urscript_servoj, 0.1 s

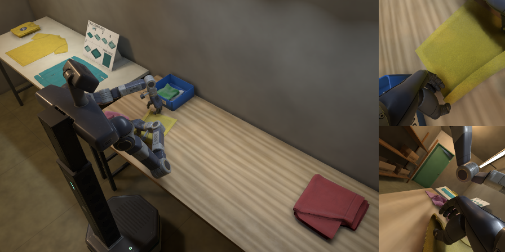R joints 33 30 -81 84 96 -58 -78, 332 117 831, -12 53 -84, -19 82 54, 39, tips 15 20 124, 21 74 125, 4 74 125, -13 75 122, -28 77 109. L joints 20 60 -61 57 52 -91 -50, 556 178 831, -12 53 -84, -19 82 54, 39, tips 15 -20 124, 21 -74 126, 4 -74 125, -13 -75 121, -28 -76 109. Torso joints 574. Base. Camera -460 -1228 2305, 50 52 -69, 68 -73 -6
servoj([0.5747, 0.5173, -1.4187, 1.4687, 1.6678, -1.0173, -1.3631]) # right
rq_move(152) # right
set_thumb([0.015, 0.020, 0.124]) # right
set_index([0.021, 0.074, 0.125]) # right
set_middle([0.004, 0.074, 0.125]) # right
set_ring([-0.013, 0.075, 0.122]) # right
set_little([-0.028, 0.077, 0.109]) # right
servoj([0.3547, 1.0405, -1.0688, 0.9917, 0.9152, -1.5894, -0.8700]) # left
rq_move(150) # left
set_thumb([0.015, -0.020, 0.124]) # left
set_index([0.021, -0.074, 0.126]) # left
set_middle([0.004, -0.074, 0.125]) # left
set_ring([-0.013, -0.075, 0.121]) # left
set_little([-0.028, -0.076, 0.109]) # left
set_torso([0.574])
set_base([0.000, 0.000, 0.0000])

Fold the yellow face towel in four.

servoj([0.5646, 0.5156, -1.4141, 1.4608, 1.6709, -1.0132, -1.3682]) # right
rq_move(147) # right
set_thumb([0.016, 0.018, 0.124]) # right
set_middle([0.004, 0.073, 0.125]) # right
servoj([0.3598, 1.0396, -1.0687, 0.9947, 0.9146, -1.5926, -0.8733]) # left
set_thumb([0.015, -0.019, 0.124]) # left
set_middle([0.004, -0.073, 0.125]) # left
set_little([-0.028, -0.077, 0.109]) # left
set_base([0.000, 0.000, -0.0001])
